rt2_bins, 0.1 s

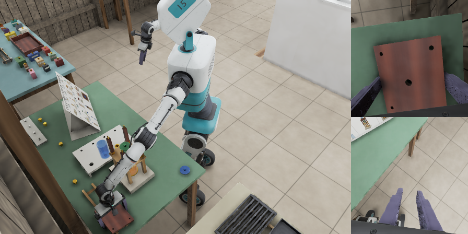R 435 -192 1027, 26 0 -97, 0 -100 0, 32. L 252 749 733, 0 -1 -100, 49 87 -1, 127. Base. Camera -268 1261 2112, 22 -66 -72, -96 -29 -3

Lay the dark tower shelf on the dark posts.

0 128 128 128 128 128 128 191 128 128 129 128 128 128 12 128 128 128
